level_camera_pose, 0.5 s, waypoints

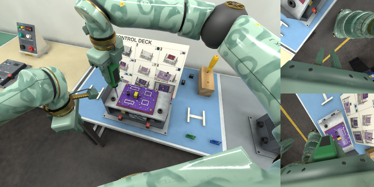R -101 333 331, 0 100 1, 52 -1 85, 42. L -209 423 175, 0 100 -2, 23 -2 -97, 22. Base. Camera 646, 0 80 59, 100 0 0
R475583333500600501552499585042 L448606294500600498523498403022 B500500500

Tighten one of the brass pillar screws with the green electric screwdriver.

R477586331500600501552499585031
